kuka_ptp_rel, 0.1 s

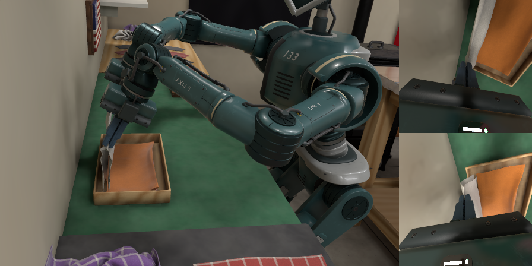R joints 100 6 -92 73 -104 83 -22, 580 24 137, 43 -1 -90, -90 0 -43, 2. L joints 87 43 -74 95 69 -87 -41, 580 213 136, 44 1 -90, -90 -1 -44, 2. Torso joints 320. Base. Camera 538 998 535, -18 -89 -43, -98 16 8

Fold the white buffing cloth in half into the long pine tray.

R: PTP_REL {A1 -0.23, A2 0.51, A3 -0.46, A4 1.84, A5 -0.83, A6 -0.33, A7 1.46}
R: GRIP(0.0)
L: PTP_REL {A1 -0.55, A2 0.65, A3 -0.12, A4 1.36, A5 -0.52, A6 0.34, A7 0.74}
L: GRIP(0.0)
